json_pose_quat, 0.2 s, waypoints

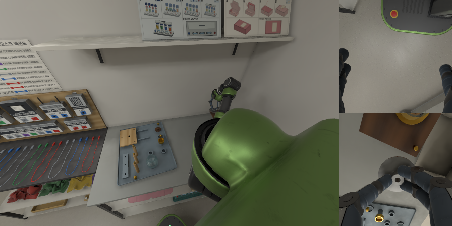R 311 -803 1068, -2 1 -100, -98 21 2, 7, tips 0 -12 145, 12 11 147, -12 13 146. L 74 219 742, 13 0 -99, -99 0 -13, 126, tips 0 75 145, 12 -74 147, -12 -74 147. Base. Head -47 41. Camera 88 -65 1616, 52 -55 -65, -73 -68 0
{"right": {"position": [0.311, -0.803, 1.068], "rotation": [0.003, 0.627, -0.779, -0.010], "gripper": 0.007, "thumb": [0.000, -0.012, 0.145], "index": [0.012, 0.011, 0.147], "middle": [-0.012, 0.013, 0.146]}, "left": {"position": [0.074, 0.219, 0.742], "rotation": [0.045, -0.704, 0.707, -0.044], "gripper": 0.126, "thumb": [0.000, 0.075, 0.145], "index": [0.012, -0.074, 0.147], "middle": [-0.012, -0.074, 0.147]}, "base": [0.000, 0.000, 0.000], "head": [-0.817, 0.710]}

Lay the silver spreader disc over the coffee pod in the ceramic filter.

{"right": {"position": [0.278, -0.852, 1.091], "rotation": [0.008, 0.609, -0.793, -0.010], "gripper": 0.000, "thumb": [0.000, -0.006, 0.143], "index": [0.012, 0.004, 0.144], "middle": [-0.012, 0.008, 0.144]}, "left": {"position": [0.074, 0.220, 0.742], "rotation": [0.044, -0.704, 0.707, -0.044]}}
